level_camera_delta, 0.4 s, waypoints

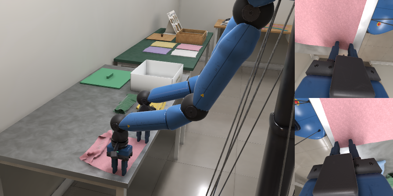R 9 799 1383, 0 100 0, -94 0 35, 31. L -86 799 1116, 0 100 0, 94 0 -35, 31. Base. Camera 1612, 2 38 92, 100 -4 0

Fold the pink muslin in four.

R501503500499500500490 L500503500500500500490 B500500500
